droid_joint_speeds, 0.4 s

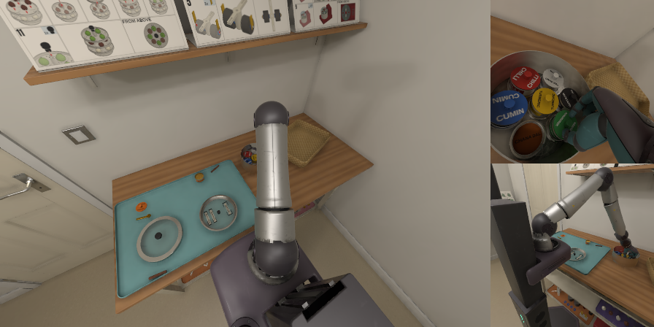R joints 28 57 -6 92 24 -6 -12, 555 -321 922, 0 0 -100, 73 -68 0, 12, tips 14 27 124, 15 66 125, 7 44 65, -10 42 58, -22 40 53. Torso joints 825. Base. Camera 10 115 1706, 56 -31 -77, -48 -88 0

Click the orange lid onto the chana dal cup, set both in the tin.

[-0.09, -0.19, -0.10, 0.07, 0.03, 0.13, 0.01, 0.86, 0.002, 0.002, 0.000, 0.000, 0.000, 0.000, -0.002, -0.001, 0.014, 0.000, 0.001, 0.008, 0.000, 0.000, 0.000, 0.000, 0.000, 0.000, 0.000]
